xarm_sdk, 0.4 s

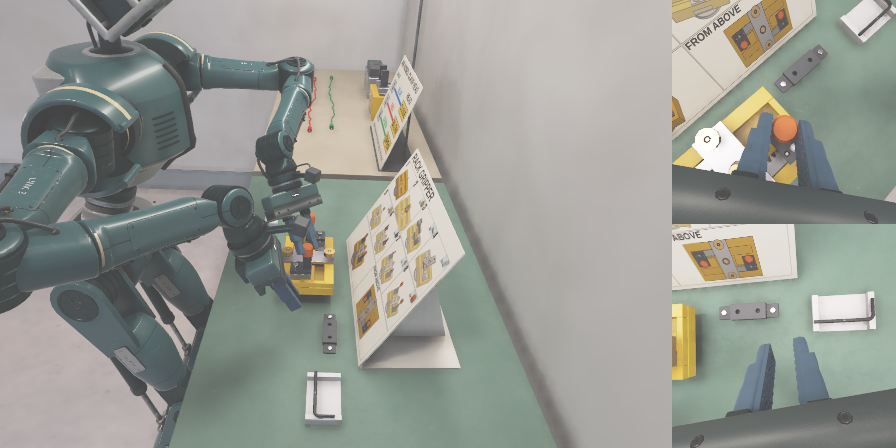R 389 -315 157, 45 8 -89, 17 -98 0, 18. L 405 -128 136, 34 -43 -84, -81 -59 -2, 22. Base. Camera 435 -957 705, 3 85 -53, 100 -1 5
right.set_servo_cartesian([389.3, -314.5, 157.0, -179.9, -27.3, 9.9])
right.set_gripper_position(143)
left.set_servo_cartesian([405.4, -127.7, 135.8, -178.4, -33.3, -54.8])
left.set_gripper_position(167)
base.move(0.0, 0.0, 0.0)

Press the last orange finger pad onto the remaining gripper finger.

right.set_servo_cartesian([389.0, -314.7, 156.9, -179.9, -27.4, 9.9])
left.set_servo_cartesian([405.2, -128.4, 140.3, -178.4, -33.3, -54.8])
left.set_gripper_position(260)
